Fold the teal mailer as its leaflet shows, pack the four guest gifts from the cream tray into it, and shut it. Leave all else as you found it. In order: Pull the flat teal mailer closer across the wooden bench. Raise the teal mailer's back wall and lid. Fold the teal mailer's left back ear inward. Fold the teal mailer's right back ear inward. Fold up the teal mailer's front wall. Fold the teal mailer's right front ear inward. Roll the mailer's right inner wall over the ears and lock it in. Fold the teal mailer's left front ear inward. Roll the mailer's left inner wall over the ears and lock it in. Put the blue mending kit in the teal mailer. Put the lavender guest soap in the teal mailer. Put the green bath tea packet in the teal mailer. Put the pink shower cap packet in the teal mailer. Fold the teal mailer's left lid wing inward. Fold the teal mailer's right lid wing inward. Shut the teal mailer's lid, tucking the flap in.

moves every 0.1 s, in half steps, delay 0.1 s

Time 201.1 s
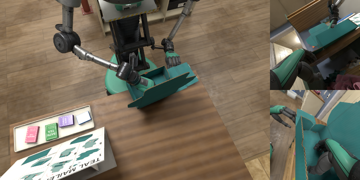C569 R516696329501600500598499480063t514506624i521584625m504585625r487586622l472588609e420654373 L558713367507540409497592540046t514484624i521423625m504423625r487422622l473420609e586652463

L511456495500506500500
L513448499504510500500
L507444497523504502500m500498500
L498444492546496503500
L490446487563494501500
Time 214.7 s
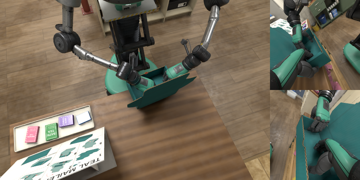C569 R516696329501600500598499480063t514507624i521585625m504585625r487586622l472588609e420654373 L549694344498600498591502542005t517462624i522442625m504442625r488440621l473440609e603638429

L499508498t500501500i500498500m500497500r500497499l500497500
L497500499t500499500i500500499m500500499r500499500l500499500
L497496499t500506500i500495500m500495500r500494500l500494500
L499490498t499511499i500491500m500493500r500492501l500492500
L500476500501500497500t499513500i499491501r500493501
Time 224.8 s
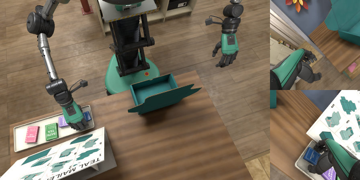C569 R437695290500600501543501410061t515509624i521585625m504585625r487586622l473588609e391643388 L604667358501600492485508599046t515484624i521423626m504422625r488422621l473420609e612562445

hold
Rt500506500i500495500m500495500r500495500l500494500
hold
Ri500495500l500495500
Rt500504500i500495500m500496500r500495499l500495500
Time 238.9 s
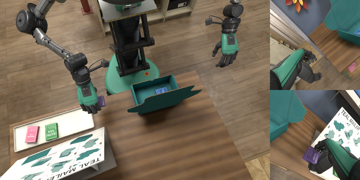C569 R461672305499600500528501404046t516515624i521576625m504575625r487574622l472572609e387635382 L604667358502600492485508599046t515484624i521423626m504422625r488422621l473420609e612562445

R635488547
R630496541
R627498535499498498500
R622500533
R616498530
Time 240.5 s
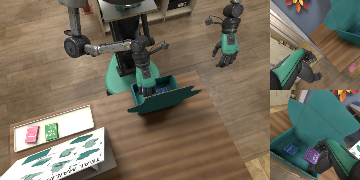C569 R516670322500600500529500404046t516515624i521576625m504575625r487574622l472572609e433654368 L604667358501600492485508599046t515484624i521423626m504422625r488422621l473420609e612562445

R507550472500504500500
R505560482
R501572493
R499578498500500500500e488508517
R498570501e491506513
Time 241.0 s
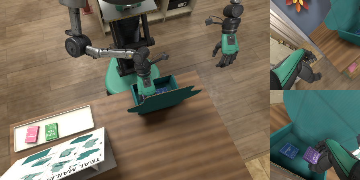C569 R518683317500600501528501404046t516515624i521576625m504575625r487574622l472572609e433656370 L605667358501600492485508599046t515484624i521423626m504422625r488422621l473420609e612562445

R498552501
R498534501
R500520500t499509499i500496500m500497500r501498500
R501510502t500503500i500498500m500499500r500499500
Rt500499500i500501500m500501500r500501500l500501500
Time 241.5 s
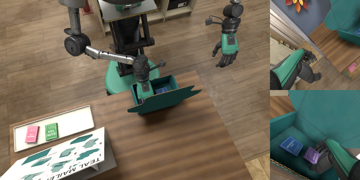C569 R517695317499600501528501404046t516515624i521576625m504575625r487574622l472572609e432657372 L604667358501600492485508599046t515484624i521423626m504422625r488422621l473420609e612562445

Rt500499500r500501500l500502500
Rt500498500i500502500m500502500r500502500l500503500
Rt500498500i500503500m500503500r500503500l500503500
Rt500495500i500507500m500508500r500507500l500507500
Rt500497500i500508500m500508500r500508500l500512500
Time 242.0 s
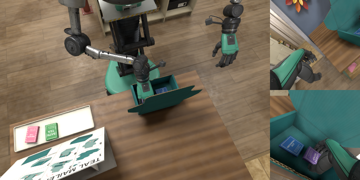C569 R517695317500600500528500404051t516512624i521578625m504578625r487577622l473575609e432657373 L604667358501600492485508599046t515484624i521423626m504422625r488422621l473420609e612562445

Ri500508500m500508500l500510500
Ri500506500
Rt500501500i500504500m501504500
hold
R499500498
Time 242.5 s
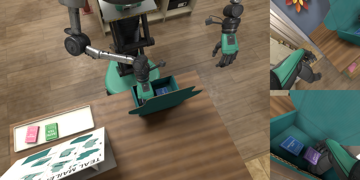C569 R517696317500600500528500404062t515509624i521586625m504586625r487584622l472587609e432657373 L604667358501600492485508599046t515484624i521423626m504422625r488422621l473420609e612562445

Rm500500501
Ri500499500m500499501
Ri500498500m500498501
Ri500497500
Rm499498500
hold
Rm499498500
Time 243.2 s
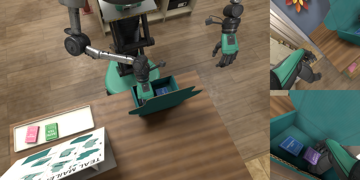C569 R517695317500600500527500404060t515510624i521585625m504585625r487584622l472587609e432657373 L604667358501600492485508599046t515484624i521423626m504422625r488422621l473420609e612562445

R500482500
R500450500
R500420500
R500406500
R480412505t500495500i500505500m500505500r500505500l500504500
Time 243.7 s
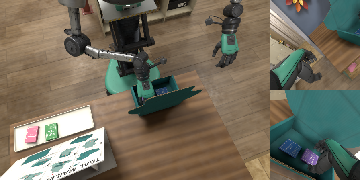C569 R517687317500600500527500404059t515510624i521584625m504583625r487584622l472586609e432656371 L604667358501600492485508599046t515484624i521423626m504422625r488422621l473420609e612562445

R446422512e461486487
R407446504i500504500e425482500
R381468481l500501500
R362486461
R351496451
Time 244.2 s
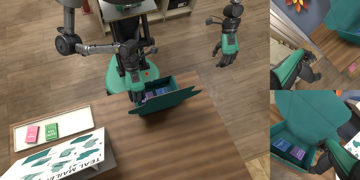C569 R502670317500600500527500404068t515505624i521589625m503588625r487589622l472591609e420652370 L605667358501600492485508599046t515484624i521423626m504422625r488422621l473420609e612561445

R346500446501506502500
R353502446501518502500
R358508443500536500500e430458531
R364514440500554500500
R368518441499568503500
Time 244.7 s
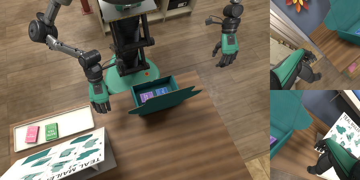C569 R465670303500600501516501401069t515505624i521589625m503588625r487589622l472591609e395642378 L604667358501600492485508599046t515484624i521423626m504422625r488422621l473420609e612562445

R373520442499576503500
R381520445499578503500 L500500500
R388518451501572502500
R399514455499568503500
R405510458499568503500
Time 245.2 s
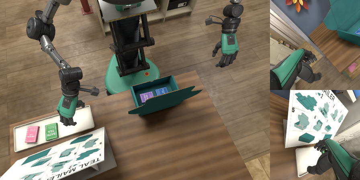C569 R434675289500600501456501410069t515505624i521589625m503588625r487589622l472591609e394642379 L604667358501600492485508599046t515484624i521423626m504422625r488422621l473420609e612562445

R411510462499568503500e531502463
R416510462501568502500e533498458
R424510465501562502500
R432514468499556503500
R438522472500546504500
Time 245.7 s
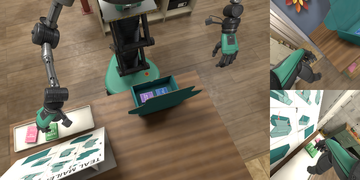C569 R412677279501600501415501448069t515505624i521589625m503588625r487589622l472591609e401642371 L604667358501600492485508599046t515484624i521423626m504422625r488422621l473420609e612562445

R446538475499538503500
R460538481501526502500
R482524491
hold
R503500501498500501500
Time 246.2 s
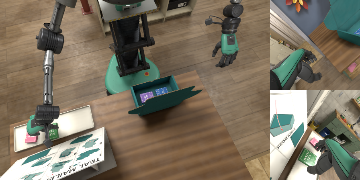C569 R399684273500600501403500474069t515505624i521589625m503588625r487589622l472591609e408641364 L604667358501600492485508599046t515484624i521423626m504422625r488422621l473420609e612562445

hold
hold
R497520499
R497540499
R498550501
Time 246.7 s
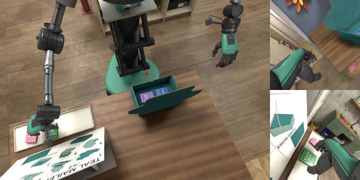C569 R400685273499600500403500475069t515505624i521589625m503588625r487589622l472591609e408642364 L604667358501600492485508599046t515484624i521423626m504422625r488422621l473420609e612562445

R500542500
R500530500
R500516500
hold
hold
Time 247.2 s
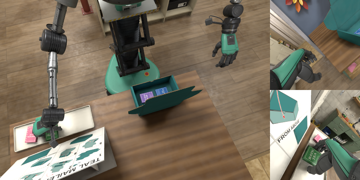C569 R399695273499600500403500474069t515505624i521589625m503588625r487589622l472591609e410643364 L604667358501600492485508599046t515484624i521423626m504422625r488422621l473420609e612562445

Rt500504500i500496500m501497500r500497500l500497501
Rt500506500i500494500m500495500r500495500l500495501
hold
Rt500505500i500494500m500495500r500495500l500497500
Rt500504500i500495500m500495500r500495500l500497499
Rt500504500i500495500m500495500r500495500l500497500
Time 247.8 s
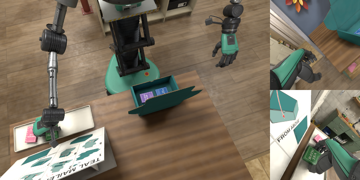C569 R399695273499600500403499474057t515511624i521583625m504584625r487584622l473586610e410643364 L604667358501600492485508599046t515484624i521423626m504422625r488422621l473420609e612562445

Rt499504500i500495500m500495500r500495500l500496500
Rt500499500i500501500m500495500r500495500l500495500
Rt500503500i500499500m501500500r500495500l500494500
Rt500509500i500497500m500500499r500499500
Rt500515499i500494500m500499500r500499500
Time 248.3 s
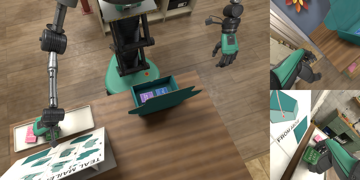C569 R399695273499600500403499474053t515511624i521580625m504578625r487578622l473579609e410643364 L604667358501600492485508599046t515484624i521423626m504422625r488422621l473420609e612562445

Rt500513499m500498500r500498499
Ri500493499m500495499l500498500
hold
hold
hold
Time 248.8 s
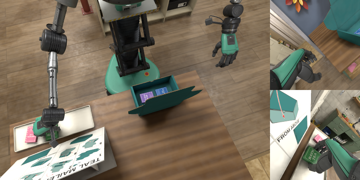C569 R399695273499600500403500474050t515513625i521578625m504578625r487578621l473575609e410643364 L604667358501600492485508599046t515484624i521423626m504422625r488422621l473420609e612562445

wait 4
R500484500
R502464499
R505446502500492500500
R517440508500482500500
R537444518500462500500e458496529
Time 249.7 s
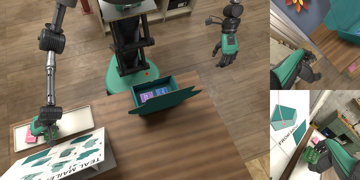C569 R400687273500600500404500471050t516513625i521578625m504578625r487578621l473575609e409643365 L604667358501600492485508599046t515484624i521423626m504422625r488422621l473420609e612562445

R561452526500444500500e451496541
R571464533502436499500e451496545
R573474534501438497500
R575482533501438497500
R580486533501440497500
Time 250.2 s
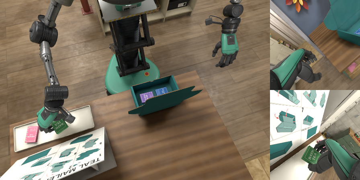C569 R416678280499600500428500431050t516513625i521578625m504578625r487578621l473575609e398642374 L604667358501600492485508599046t515484624i521423626m504422625r488422621l473420609e612562445

R586488537502440499500
R591486539500440500500
R601484545499438498500e479488517
R612482549501434497500
R625482558501430497500
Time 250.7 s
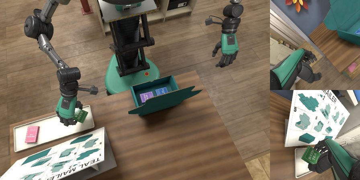C569 R439674291499600500473500404050t516513625i521578625m504578625r487578621l473575609e392640380 L604667358501600492485508599046t515484624i521423626m504422625r488422621l473420609e612562445

R635480562501430497500
R643480563501436497500
R645482560501446497500
R639488552501466497500
R631494544502484499500t499512498m500497500r501498500
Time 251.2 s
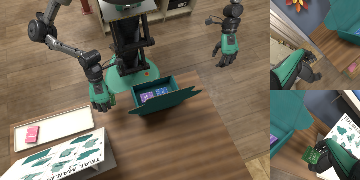C569 R473670307499600500526501403050t516513625i521578625m504578625r487578621l473575609e396642377 L604667358502600492485508599046t515484624i521423626m504422625r488422621l473420609e612562445

R627498540500494500500
R626500538
R624500539499500498500
R620498539
R615498537
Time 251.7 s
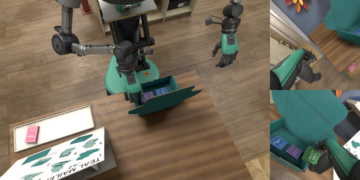C569 R504670317499600500530501405050t515513624i521578625m504579625r488578622l473575609e420652369 L604667358502600492485508599046t515484624i521423626m504422625r488422621l473420609e612562445

R609498535
R601500532e589500487
R593500529e579494489
R580500524
R567498521
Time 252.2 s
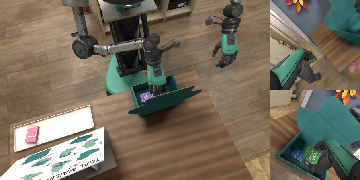C569 R530670325499600500530501405050t515513624i521578625m504579625r488578622l473575609e443654366 L604667358501600492485508599046t515484624i521423626m504422625r488422621l473420609e612562445

R542500514
hold
R500500500
hold
hold
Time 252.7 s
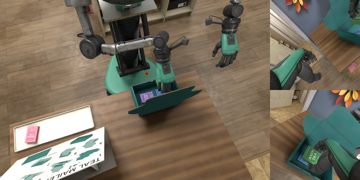C569 R537670327500600500530500405050t515513624i521578625m504579625r488578622l473575609e451653366 L604667358501600492485508599046t515484624i521423626m504422625r488422621l473420609e612562445

hold
R503518488
R507540477500502500500t501512499r500498500
R507562477
R505570487500502500500
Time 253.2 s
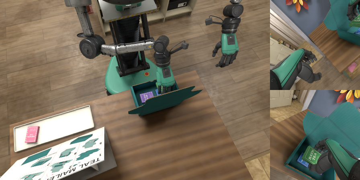C569 R538675324499600501529501404050t515513624i521578625m504579625r488578622l473575609e451653366 L604667358501600492485508599046t515484624i521423626m504422625r488422621l473420609e612562445

R500574496
R498568501
R499552503
R500532500t500509499i499495499
R500514500t500503500i500498500m500499500r500499500
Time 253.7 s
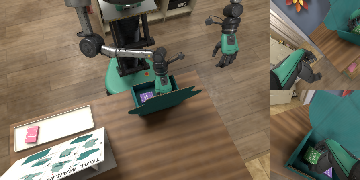C569 R538691323499600501529501404050t516513624i521578625m504579625r487578622l473575609e450656370 L604667358501600492485508599046t515484624i521423626m504422625r488422621l473420609e612562445

Rt500499500i500501500m500501500r500501500l500501500
Rt500499500m500502500r500502500l500502500
Rt500498500i500502500m500502500r500503500l500503500
Rt500498500i500503500m500503500r500503500l500503500
R500500500t500495500i500506500m500506500r500507500l500507500
Rl500510500
Rt500497500
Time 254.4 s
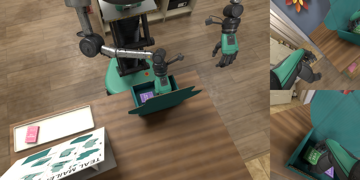C569 R538692323499600501529501404058t516510624i521583625m504583625r487582622l473580610e449656371 L604667358501600492485508599046t515484624i521423626m504422625r488422621l473420609e612562445

hold
Rt499500500l500502500
hold
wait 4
R500466500e500492487
R498434501
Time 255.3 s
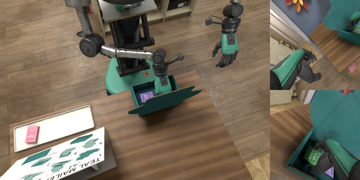C569 R538692323499600501529501404064t515507624i521586625m504586625r487587622l473589609e450656371 L604667358501600492485508599046t515484624i521423626m504422625r488422621l473420609e612562445

R493412503
R481416507
R453430509
R422448504
R394472490
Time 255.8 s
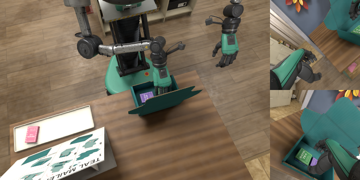C569 R532673325500600500529500404064t515507624i521586625m504586625r487587622l473589609e448654367 L605667358501600492485508599046t515484624i521423626m504422625r488422621l473420609e612562445

R379488473e395496503
R364496460e380488508
R355496455e372478518
R348498454e370468528
R347498453e370456535
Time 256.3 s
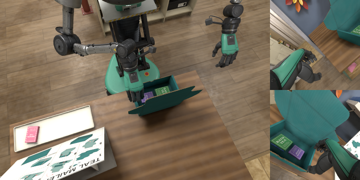C569 R500670317500600500529500404064t515507624i521586625m504586625r487587622l473589609e421652369 L604667358501600492485508599046t515484624i521423626m504422625r488422621l473420609e612562445

R348500454500504500500
R352500453500512500500
R353506450500526500500
R354510447497542499500
R353514446496558497500
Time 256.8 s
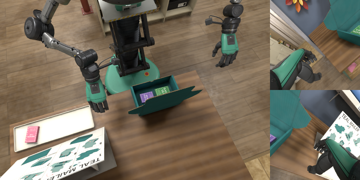C569 R463670304500600500518500402064t515507624i521586625m504586625r487587622l473589609e393640378 L604667358501600492485508599046t515484624i521423626m504422625r488422621l473420609e612562445

R355516445496568497500
R358518447496574497500
R366518450496574497500e502508508
R377516454496572497500e508510498
R385514457496568497500
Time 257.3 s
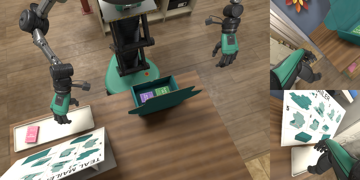C569 R428674290504600496460498408064t515507624i521586625m504586625r487587622l473589609e387637385 L604667358501600492485508599046t515484624i521423626m504422625r488422621l473420609e612562445

R393510460495566498500
R396508463496564500500
R403508464497564499500
R409510466496564497500
R416510467496562497500
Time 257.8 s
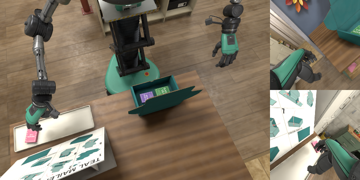C569 R401676280503600491418497443064t515507624i521586625m504586625r487587622l473589609e392640381 L604667358501600492485508599046t515484624i521423626m504422625r488422621l473420609e612562445

R421512469496558497500
R429514471497552499500e529490449
R434520473497544499500
R442530476498536501500
R453538480499528498500
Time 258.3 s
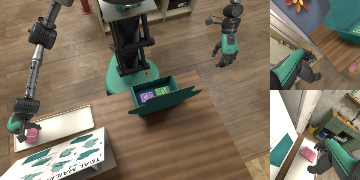C569 R381679272501599487401499485064t515507624i521586625m504586625r487587622l473589609e399639369 L604667358501600492485508599046t515484624i521423626m504422625r488422621l473420609e612562445

R473528489500516500500
hold
hold
hold
hold
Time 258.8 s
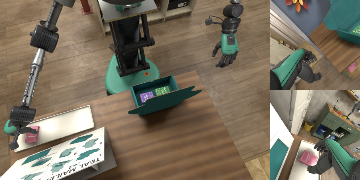C569 R376684270500599487400500495064t515507624i521586625m504586625r487587622l473589609e403638364 L604667358501600492485508599046t515484624i521423626m504422625r488422621l473420609e612562445

hold
R501500497
hold
hold
hold
R502520499
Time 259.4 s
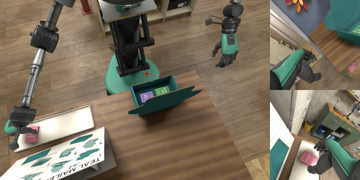C569 R376684270500599487400499495064t515507624i521586625m504586625r487587622l473589609e403638364 L604667358501600492485508599046t515484624i521423626m504422625r488422621l473420609e612562445

R501540497500502500500
R501550497
R499544498
R500530500
R501516502
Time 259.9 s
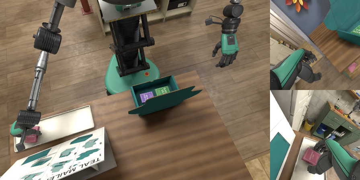C569 R376693269500599487400500496064t515507624i521586625m504586625r487587622l473589609e406639363 L604667358501600492485508599046t515484624i521423626m504422625r488422621l473420609e612562445

R501506502
hold
R500504500
Rt500503500i500496500m500497500r500497500l500498500
Rt500505500i500494500m500495500r500495500l500496500
Rt500505500l500496500
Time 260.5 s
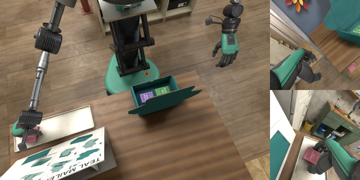C569 R376694269499599487400499496064t515507624i521585625m504586625r487586622l473589609e407640363 L604667358501600492485508599046t515484624i521423626m504422625r488422621l473420609e612562445

Rt500505500i500495500r500495500l500496500
Rt500504500i500495500m500495500r500495500l500496500
Rt500504500i500495500r500495500l500496500
Rt500504500i500495500r500495500l500496500
Rt500499500i500501500m500496501r500495500l500496500
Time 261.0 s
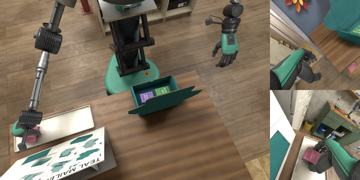C569 R376694269499599487400499496051t515514624i521577625m504581625r487578622l473581609e407640363 L604667358501600492485508599046t515484624i521423626m504422625r488422621l473420609e612562445

Ri500501500m500496501r500495500l500496500
Rm500496501r500500499l500496500
Rm500495500r500502500l499496500
Rm500495500l499496500
Rm500495500l500496500
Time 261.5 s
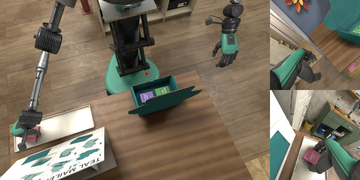C569 R376694270499599487400499496050t515512624i521577625m504578625r487575621l473575609e407640363 L604667358501600492485508599046t515484624i521423626m504422625r488422621l473420609e612562445

Rm500495500l500495500
Rl500495500
Rt500505500i500498500m499500500r500499500l500502500
Rt501510499i500496500
Rt501515498i500494499m500499499r500498500
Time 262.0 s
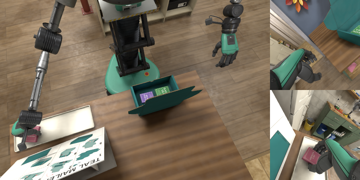C569 R376694269499599487400499496049t515512624i521577625m504574625r487576622l472569609e407640363 L604667358501600492485508599046t515484624i521423626m504422625r488422621l473420609e612562445

Rt500512499m500497500
Rt500512499i500493499m500495500r500498500l500499500
Rt500511499
Rr500498499
hold
